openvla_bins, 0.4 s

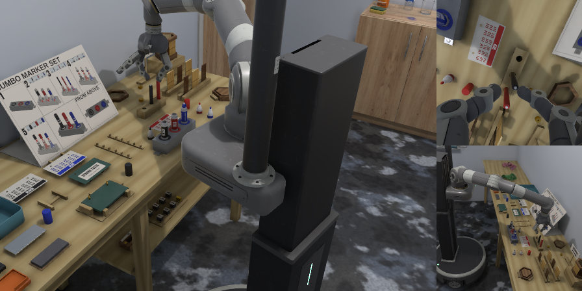R -253 -272 1772, -8 85 52, -98 -16 11, 25, tips 0 -25 176, 30 125 157, 0 23 179, -30 122 159. Camera 1717, 4 -84 -55

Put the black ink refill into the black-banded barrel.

119 134 142 132 131 129 41 128 128 128 128 128 128 128 128 128 128 128 128
